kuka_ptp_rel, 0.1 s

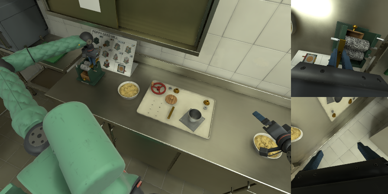R joints 99 100 -78 130 -87 48 -134, 603 -491 415, 80 34 -50, -6 87 49, 110. L joints 99 80 -99 103 -89 89 -149, 684 612 170, 1 1 -100, -14 99 1, 15. Torso joints 666. Base. Camera 35 -197 999, 55 28 -79, 51 -86 5

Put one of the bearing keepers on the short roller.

L: PTP_REL {A1 -0.20, A2 -0.02, A3 -0.05, A4 0.00, A5 -0.09, A6 -0.23, A7 0.03}
L: GRIP(0.2)
